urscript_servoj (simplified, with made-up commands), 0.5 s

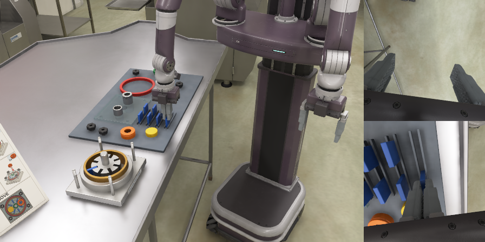R joints 9 47 35 90 0 9 -29, 412 -242 864, 0 0 -100, -34 94 0, 7. L joints 21 26 27 108 0 19 -21, 376 312 993, 0 0 -100, 0 100 0, 94. Torso joints 828. Base. Camera 1296 517 1630, -65 -51 -56, -60 80 -3
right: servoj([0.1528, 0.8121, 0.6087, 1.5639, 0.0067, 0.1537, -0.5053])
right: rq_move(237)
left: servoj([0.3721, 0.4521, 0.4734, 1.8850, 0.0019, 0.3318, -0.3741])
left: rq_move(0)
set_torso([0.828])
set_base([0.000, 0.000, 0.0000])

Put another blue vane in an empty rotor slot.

right: servoj([0.1683, 0.7378, 0.5404, 1.5645, 0.0043, 0.2967, -0.5181])
right: rq_move(255)
left: servoj([0.3716, 0.4528, 0.4731, 1.8841, 0.0014, 0.3325, -0.3731])
set_base([0.000, 0.000, -0.0001])
